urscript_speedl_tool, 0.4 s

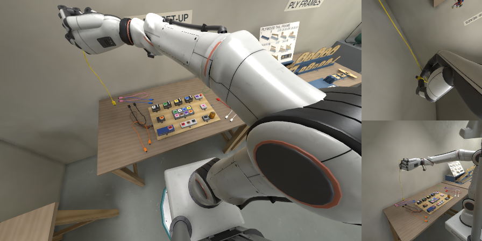R -342 124 501, -70 -30 65, -72 31 -62, 0, tips 24 52 156, 26 79 156, 9 63 91, -14 60 81, -31 58 73. Base. Camera 714, 0 81 59, 100 0 0

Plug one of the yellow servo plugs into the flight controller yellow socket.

speedl(in_tool([0.000, 0.000, 0.000, 0.00, 0.00, 0.00]), a=5)
rq_move(255)
set_thumb([0.000, 0.000, 0.000])
set_index([0.000, 0.000, 0.000])
set_middle([0.000, 0.000, 0.000])
set_ring([0.000, 0.000, 0.000])
set_little([0.000, 0.000, 0.000])
set_base([0.000, 0.000, 0.000])
